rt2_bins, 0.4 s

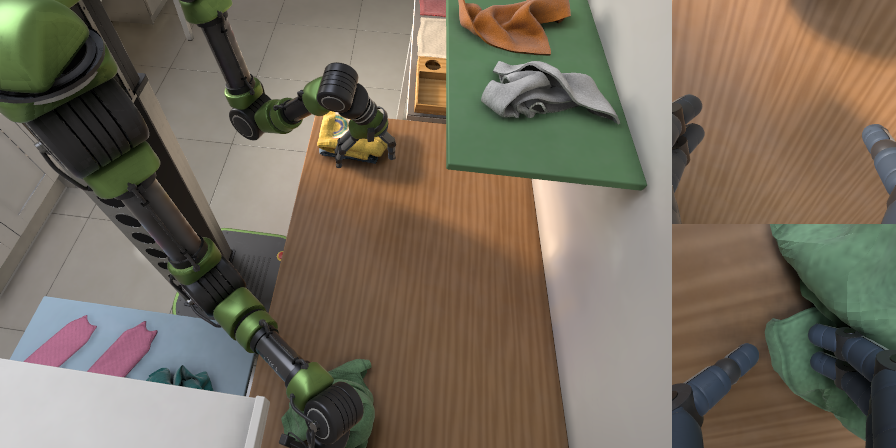R 459 -565 826, 1 3 -100, 15 99 3, 37, tips 0 -28 146, 12 26 147, -12 27 147. L 460 93 992, 0 0 -100, 97 25 0, 119, tips 0 69 145, 12 -67 147, -12 -68 146. Base. Camera 481 -572 1766, -7 51 -86, 99 14 0

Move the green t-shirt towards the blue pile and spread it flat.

0 128 128 122 128 128 128 180 128 128 128 128 128 128 128 128 128 128 128 128 128 128 128 15 128 128 128 128 128 128 128 128 128 128 128 128
